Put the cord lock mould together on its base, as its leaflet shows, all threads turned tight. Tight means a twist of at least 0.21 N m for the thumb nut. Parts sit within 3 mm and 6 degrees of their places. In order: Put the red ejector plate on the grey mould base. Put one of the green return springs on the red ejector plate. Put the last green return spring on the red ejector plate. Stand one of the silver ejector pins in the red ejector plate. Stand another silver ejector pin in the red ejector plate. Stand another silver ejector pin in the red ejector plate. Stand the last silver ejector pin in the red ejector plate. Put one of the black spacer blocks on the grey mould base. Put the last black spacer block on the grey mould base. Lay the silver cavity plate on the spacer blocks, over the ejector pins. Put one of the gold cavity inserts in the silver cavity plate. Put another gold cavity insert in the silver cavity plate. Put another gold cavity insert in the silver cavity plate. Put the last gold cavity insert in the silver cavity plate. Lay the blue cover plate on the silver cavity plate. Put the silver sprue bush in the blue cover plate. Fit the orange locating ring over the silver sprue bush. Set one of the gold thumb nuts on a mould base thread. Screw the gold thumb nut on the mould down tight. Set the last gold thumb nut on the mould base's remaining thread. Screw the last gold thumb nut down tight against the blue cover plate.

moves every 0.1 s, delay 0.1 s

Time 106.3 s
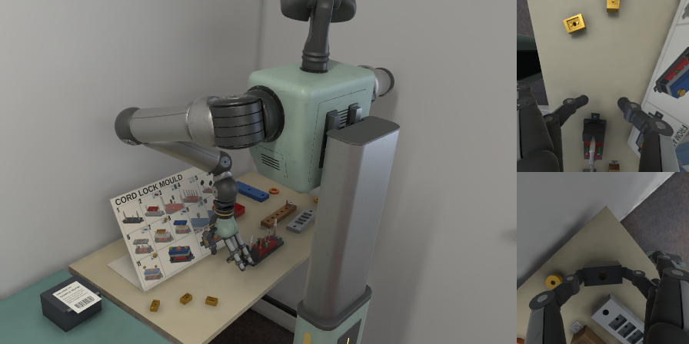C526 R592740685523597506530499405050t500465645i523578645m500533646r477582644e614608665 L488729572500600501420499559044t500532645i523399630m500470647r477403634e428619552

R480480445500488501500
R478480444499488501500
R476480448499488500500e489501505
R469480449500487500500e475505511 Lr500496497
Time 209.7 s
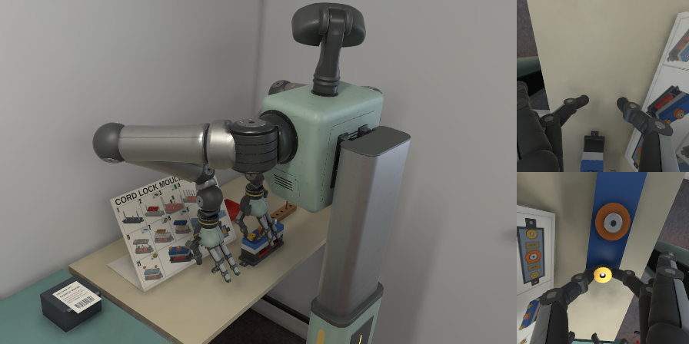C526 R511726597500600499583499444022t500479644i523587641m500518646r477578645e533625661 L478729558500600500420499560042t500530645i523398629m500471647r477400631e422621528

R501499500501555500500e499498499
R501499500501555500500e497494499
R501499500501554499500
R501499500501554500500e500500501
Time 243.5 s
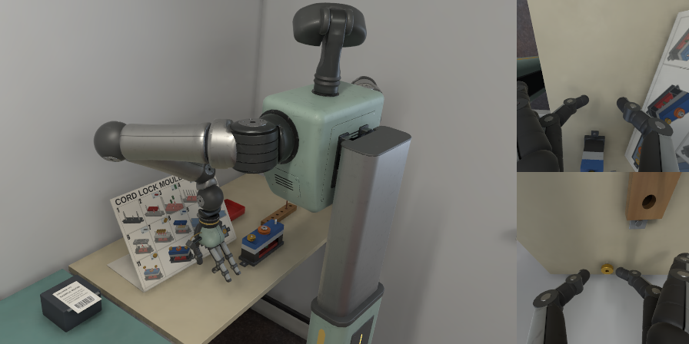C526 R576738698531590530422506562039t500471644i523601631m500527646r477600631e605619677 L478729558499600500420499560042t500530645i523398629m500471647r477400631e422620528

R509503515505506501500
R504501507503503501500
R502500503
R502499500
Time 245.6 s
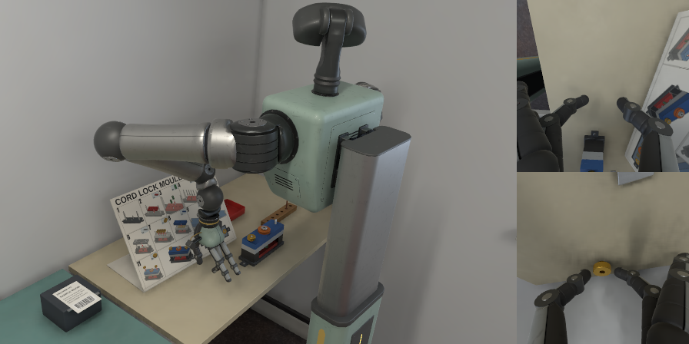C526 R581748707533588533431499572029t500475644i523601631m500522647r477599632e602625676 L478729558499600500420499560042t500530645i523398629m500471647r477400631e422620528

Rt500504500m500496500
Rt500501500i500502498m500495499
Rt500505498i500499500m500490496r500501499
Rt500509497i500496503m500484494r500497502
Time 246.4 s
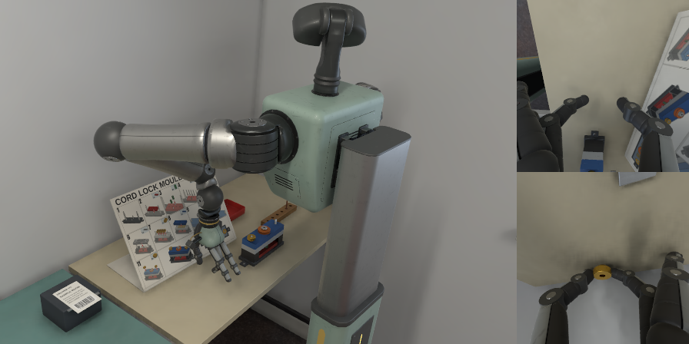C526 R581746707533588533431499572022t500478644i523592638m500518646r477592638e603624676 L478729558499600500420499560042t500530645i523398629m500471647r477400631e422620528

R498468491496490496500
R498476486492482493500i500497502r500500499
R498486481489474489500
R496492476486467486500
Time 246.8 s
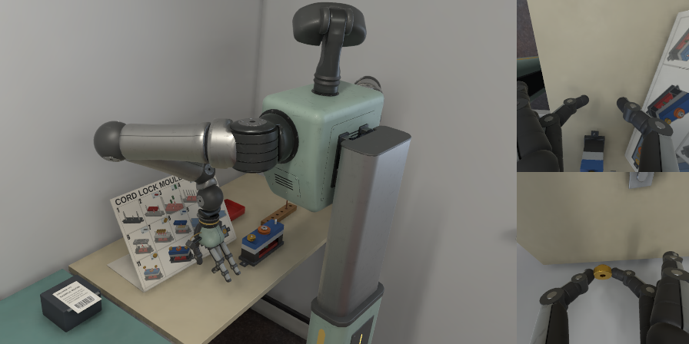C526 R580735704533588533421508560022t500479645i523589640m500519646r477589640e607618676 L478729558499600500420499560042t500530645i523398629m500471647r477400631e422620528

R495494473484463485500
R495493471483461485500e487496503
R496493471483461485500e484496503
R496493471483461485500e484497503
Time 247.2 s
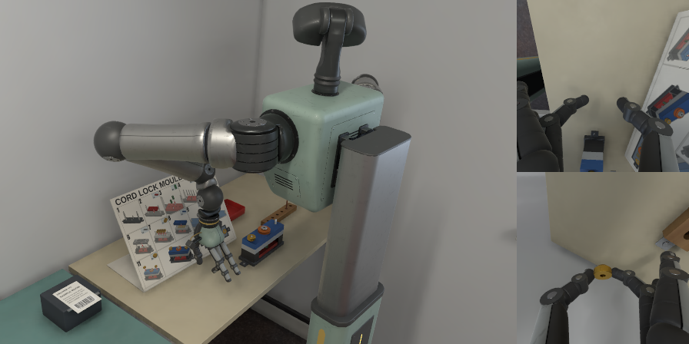C526 R578732692535589530407537498022t500479645i523587641m500519646r477584643e603616678 L478729558499600500420499560042t500530645i523398629m500471647r477400631e422620528

R496494471482461485500e484498503
R495494472482461486500e483499502
R495494472482461487500e484498502
R495494471482460487500e482498502
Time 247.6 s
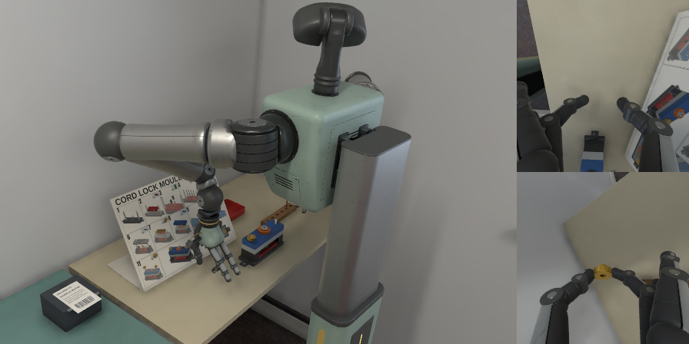C526 R575730679536589527437545437022t500479645i523587641m500519646r477584643e597615679 L478729558499600500420499560042t500530645i523398629m500471647r477400631e422620528

R496494472482460487500e480499501
R495493472481460487500e479498501
R494494472481460487500
R493494473482461487500
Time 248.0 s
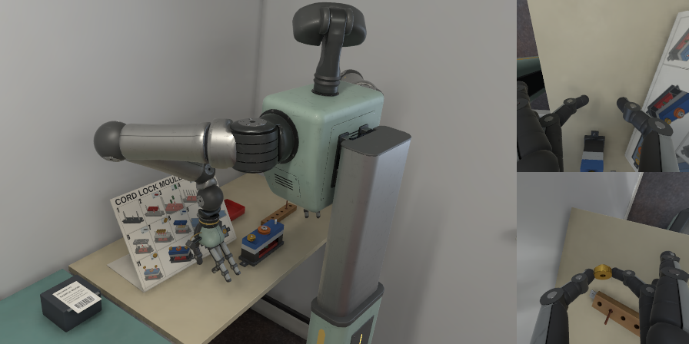C526 R573728669537589525487532406022t500479645i523587641m500519646r477584643e591614679 L478729558499600500420499560042t500530645i523398629m500471647r477400631e422620528

R491494473481460487500
R489494475481460488500
R487494476480459488500e465493497
R485494478480460489500e461487495
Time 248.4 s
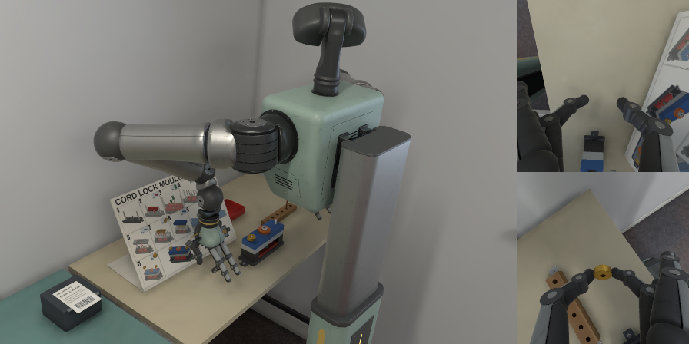C526 R568725657539589522554497416022t500479645i523587641m500519646r477584643e575614679 L478729558499600500420499560042t500530645i523398629m500471647r477400631e422620528

R483493480480460489500e465489494
R482494481480461489500e470495493
R481495481480461490500e472497492
R480494481479460490500
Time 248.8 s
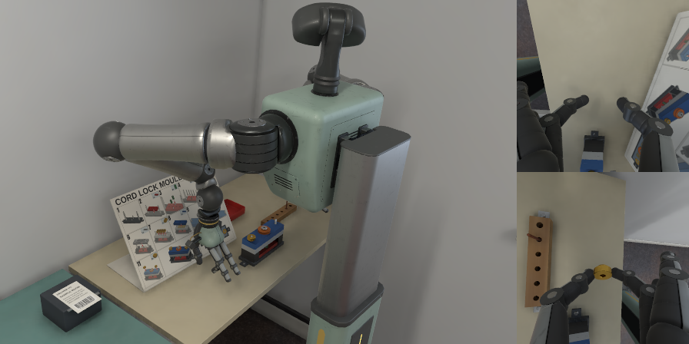C526 R561723649540589520586470459022t500479645i523587641m500519646r477584643e564611677 L478729558499600500420499560042t500530645i523398629m500471647r477400631e422620528

R480494482479461490500
R479494482479460490500
R479494482479459491500
R479494482478460492500
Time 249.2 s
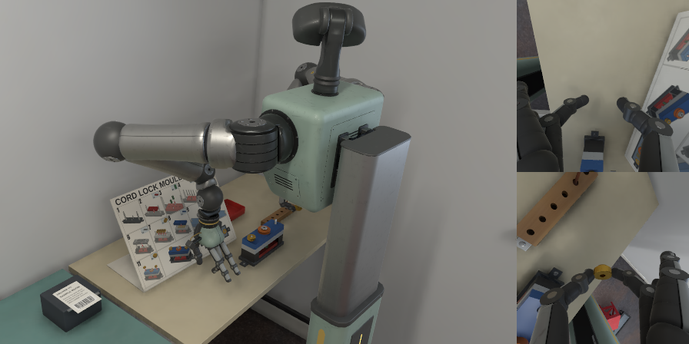C526 R552721642542589517585455526022t500479645i523587641m500519646r477584643e552610674 L478729558499600500420499560042t500530645i523398629m500471647r477400631e422620528

R480494482478461492500e476492488
R480494482478460492500e469485483
R479495482478459492500e468483479 Le499501500
R480496483479461493500e475489482
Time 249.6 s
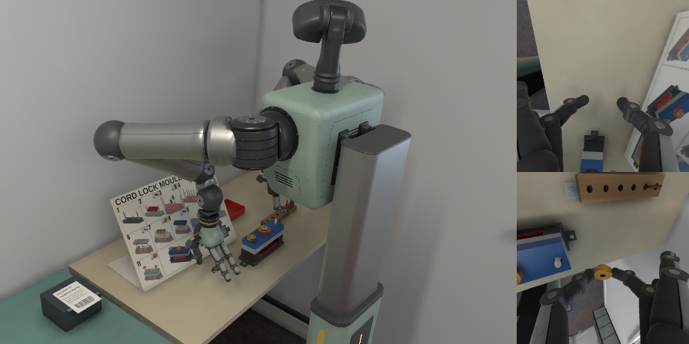C526 R541718633544589513538468587022t500479645i523587641m500519646r477584643e537604666 L478729558499600500420499560042t500530645i523398629m500471647r477400631e422620528

R482494483479462493500e481494484
R485495486482469495500e485494486
R489501489486476496500e487500488
R494506494492486498500
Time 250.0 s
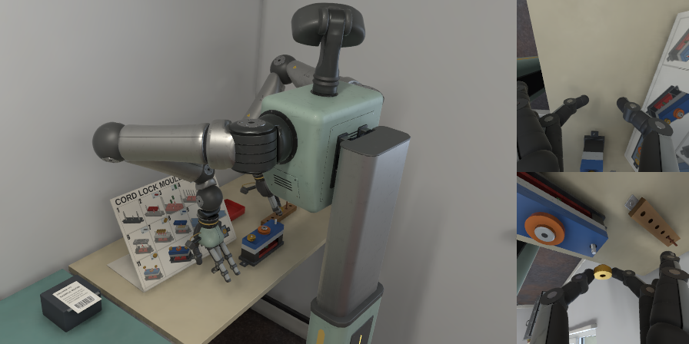C526 R534717627545589512491491599022t500479645i523587641m500519646r477584643e531602661 L477729558500600500420499560042t500530645i523398629m500471647r477400631e422621528

R498510497497494499500
R500509499499498500500
R500505500
R501502500
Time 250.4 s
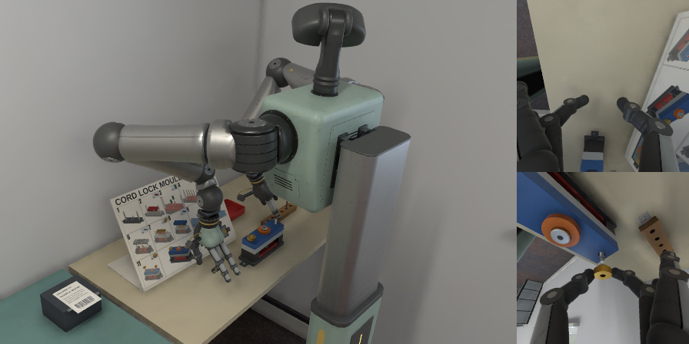C526 R532721626546588511477499597022t500479645i523587641m500519646r477584643e528604659 L478729558499600500420499560042t500530645i523398629m500471647r477400631e422621528

R502500500500500500500
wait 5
R501500500
hold
R502500500
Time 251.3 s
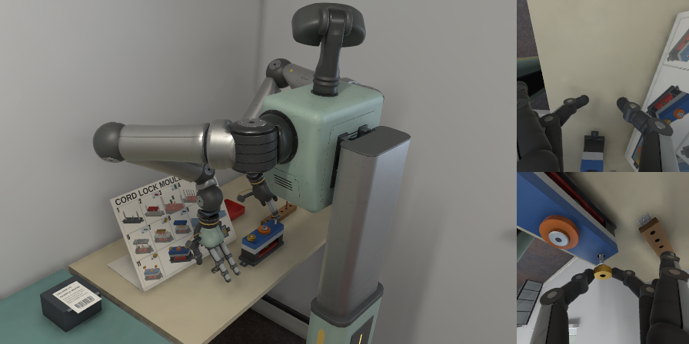C526 R532721626545588511477499597022t500479645i523587641m500519646r477584643e528605659 L478729558499600500420499560042t500530645i523398629m500471647r477400631e422621528

hold
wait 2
R500501499
R500502498499499500500
R500502498
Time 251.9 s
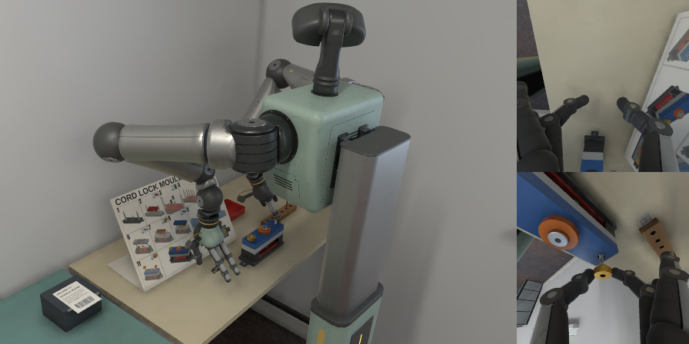C526 R532722626545588511477500597022t500479645i523587641m500519646r477584643e528605659 L478729558499600500420499560042t500530645i523398629m500471647r477400631e422621528

R501502499500500500500
R501502500
R501502500
R501502500
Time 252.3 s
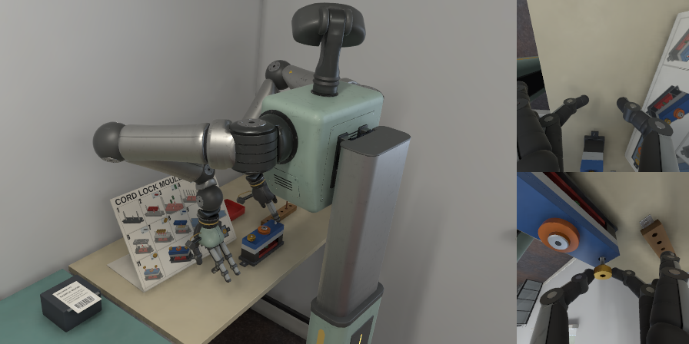C526 R532723626546588511477500597022t500479645i523587641m500519646r477584643e528606659 L478729558499600500420499560042t500530645i523398629m500471647r477400631e422621528

R501502499
R501502499
R501503499
R501503500
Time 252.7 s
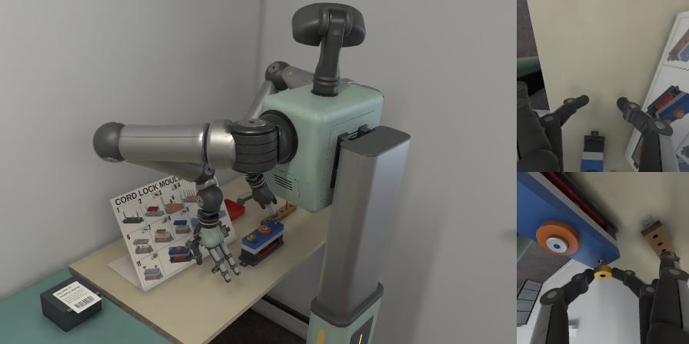C526 R532725626546588511477500597022t500479645i523587641m500519646r477584643e527607659 L478729558499600500420499560042t500530645i523398629m500471647r477400631e422621528

R501503500
R501503499
R501503499
hold
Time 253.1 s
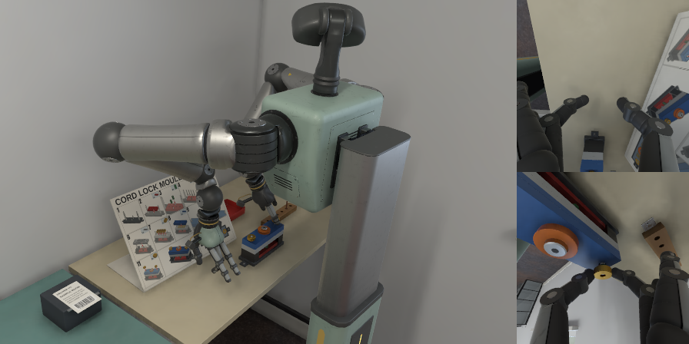C526 R532726626546588511477500597022t500479645i523587641m500519646r477584643e527608658 L478729558499600500420499560042t500530645i523398629m500471647r477400631e422621528

R501499500
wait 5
R500499500t500509496m500487496r500505497
Rt500504499m500494499r500502499
Rt500499500m500501500r500499500
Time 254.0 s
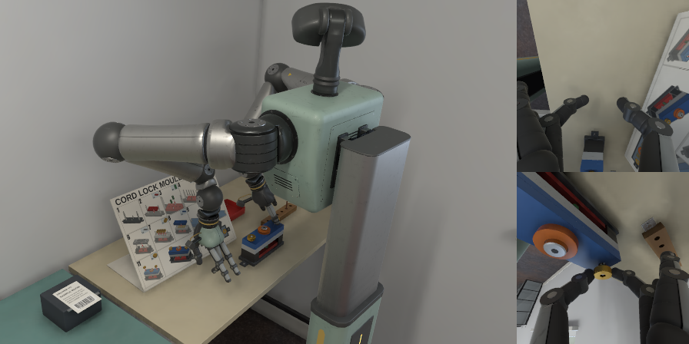C526 R532726626546588511477500597023t500479645i523587641m500519646r477586642e527608658 L478729558499600500420499560042t500530645i523398629m500471647r477400631e422621528

Rr500498501
hold
Rt500499500m500501500r500498502
R502499500498498505500t500498500i500503498m500502500r500501499
R503499500496497510500t500496500m500504500r500503498
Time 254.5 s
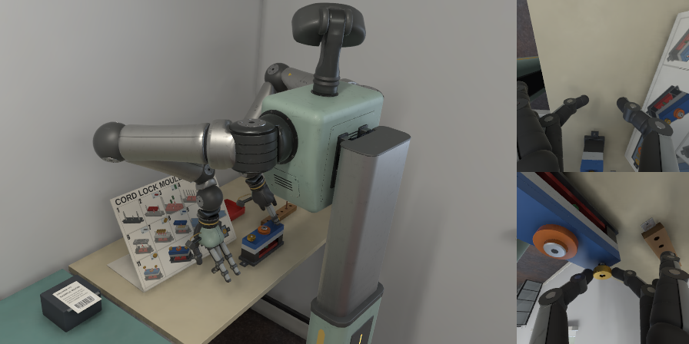C526 R532726626545589511477500597026t500477645i523587641m500521647r477584643e529608660 L478729558499600500420499560042t500530645i523398629m500471647r477400631e422621528

R501500500500500499500
Rt500498500i500503498r500507495
R499499498i500508494r500509495
Rm500501500r500513491
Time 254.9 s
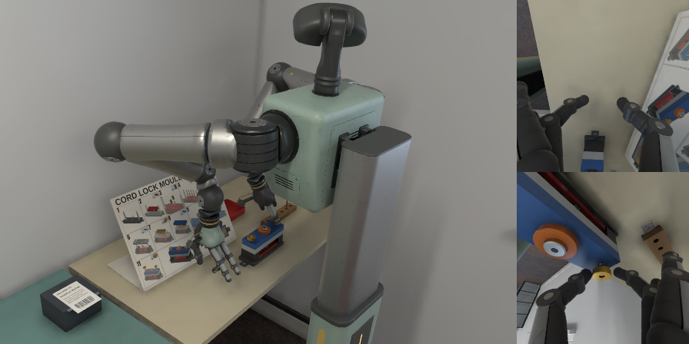C526 R532726626543589510476501597033t500474645i523590639m500524647r477583644e528608659 L478729558499600500420499560042t500530645i523398629m500471647r477400631e422621528

Ri500507495r500516488
Ri500507494
R503500500498499505500r500508493
R503499499496497511500r500504496e523498519
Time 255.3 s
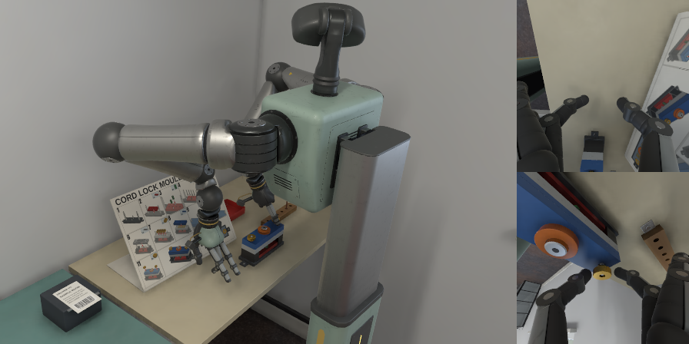C526 R532726626543590510475501597034t500474645i523599632m500525647r477599632e530607661 L478729558499600500420499560042t500530645i523398629m500471647r477400631e422621528

R504499500495496514500i500503497r500503498e534503526
R504499500495496515500i500503497e541506528
R504499500495496515500i500503497e545509527
R503499499495496515500t500501500i500503497m500499500e548512524
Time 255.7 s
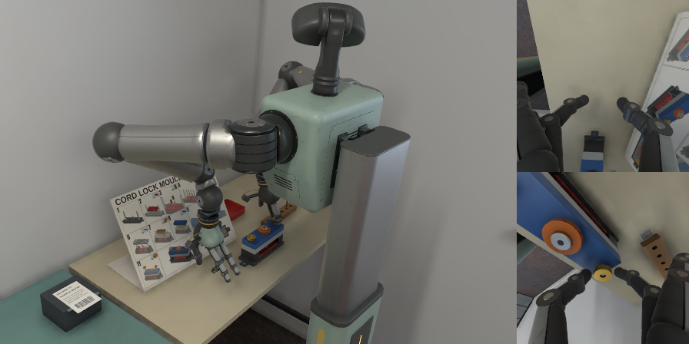C526 R532726626523597506470501595034t500474645i523600632m500525647r477603629e547610671 L478729558499600500420499560042t500530645i523398629m500471647r477400631e422621528

R503499499495495515500t500505500m500495500
R504499499496496515500e550508517
R502498499497497511500t500505500i500503497m500495500e539508510
R502499499499499504500t500505500m500499500
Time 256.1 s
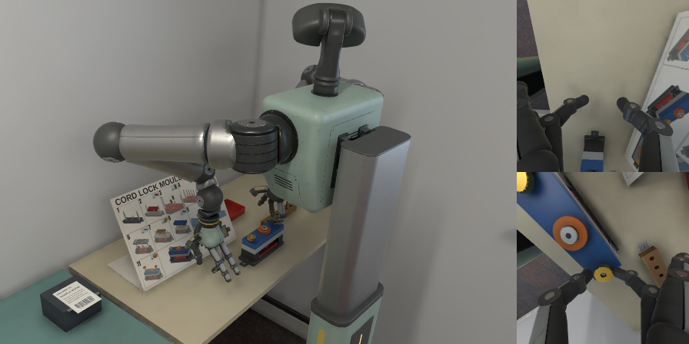C526 R533725626503600501464500593028t500477645i523600632m500522647r477603629e563613677 L478729558499600500420499560042t500530645i523398629m500471647r477400631e422621528

Rt500503499i500503498m500494498r500499501
Rt500506498i500500499m500488496r500496503
Rt500509496i500496503m500482493r500494505
Rt500509496i500494505m500482493r500494505
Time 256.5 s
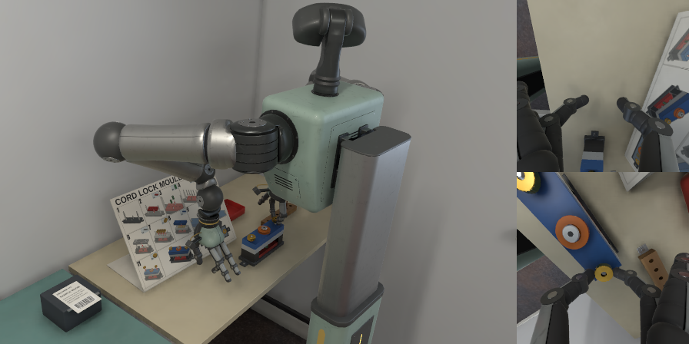C526 R533725626499600500463499593024t500480645i523600631m500521647r477601630e567614678 L478729558499600500420499560042t500530645i523398629m500471647r477400631e422621528

Rt500511496i500494505m500481493r500494505
Ri500494505r500494505
R500499499i500493505m500481493r500493505
Rt500511496i500494504m500480493r500493504
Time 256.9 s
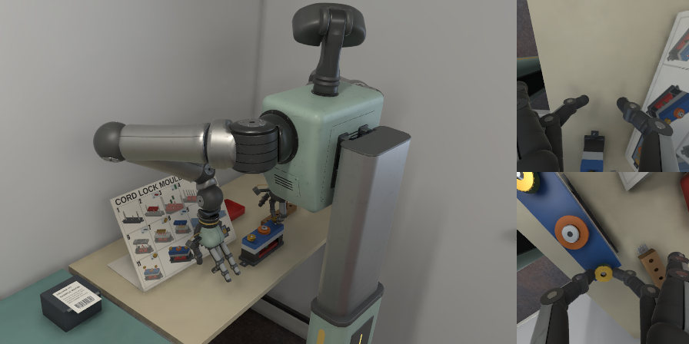C526 R533726626499600500463499593022t500480644i523594637m500520646r477594636e567614678 L478729558499600500420499560042t500530645i523398629m500471647r477400631e422621528

Ri500497502r500496503
Ri500497502r500495503
Ri500497502r500495503
Ri500498501r500498501
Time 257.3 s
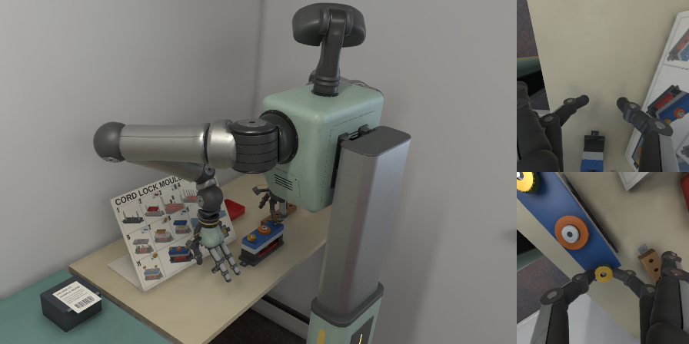C526 R533726626499600500463499593022t500480644i523587641m500520646r477585642e567614678 L478729558499600500420499560042t500530645i523398629m500471647r477400631e422621528

Rr500498501
hold
R500499498i500498501r500498501
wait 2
R500498498500524500500i500497501r500498501
R500499498500548500500
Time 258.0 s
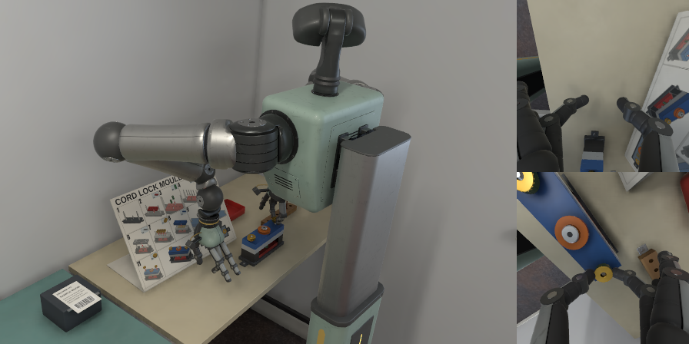C526 R533725626499600501476499597022t500480644i523584643m500520646r477583643e567614678 L478729558499600500420499560042t500530645i523398629m500471647r477400631e422621528

R500499498500557500500
R500498498500557500500i500496502r500498501e504504501
R500499498500557500500
R501499498500557500500
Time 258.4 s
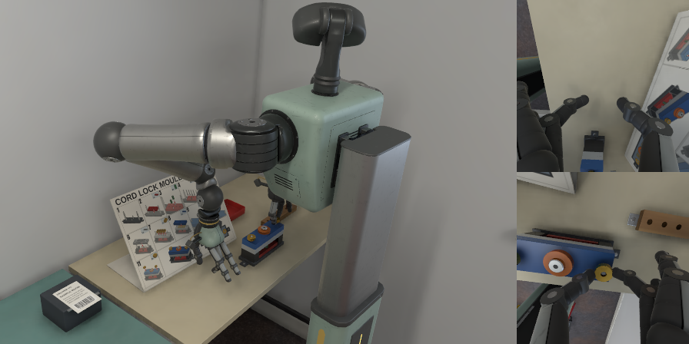C526 R533725626499600500549500587022t500480644i523581644m500520646r477581644e569616678 L478729558499600500420499560042t500530645i523398629m500471647r477400631e422621528

R501499499500557500500e504504500
R501499499501557500500
R501498498501557500500
R501499498500557500500
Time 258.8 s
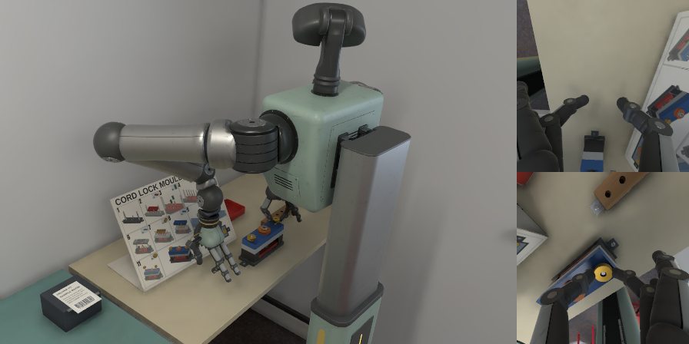C526 R533725626499600501600500509022t500480644i523578645m500519646r477581644e571620678 L478729558499600500420499560042t500530645i523398629m500471647r477400631e422621528

R501499499500557500500e504503501
R501498499500557500500
R501499498500557500500
R501499498500557500500t500510497m500486495
